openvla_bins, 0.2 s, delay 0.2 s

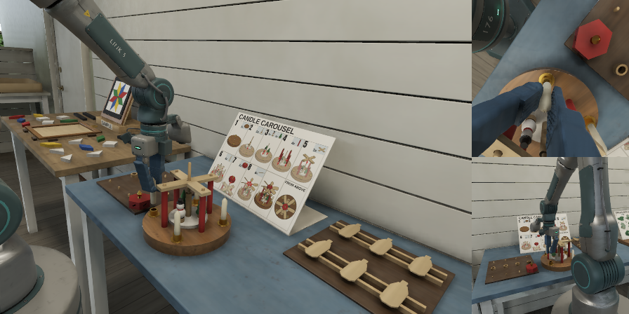R -217 80 766, -7 95 32, 37 -27 89, 12. Base. Camera 442, 7 -95 -31

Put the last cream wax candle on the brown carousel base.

128 128 128 128 128 128 0 128 128 128
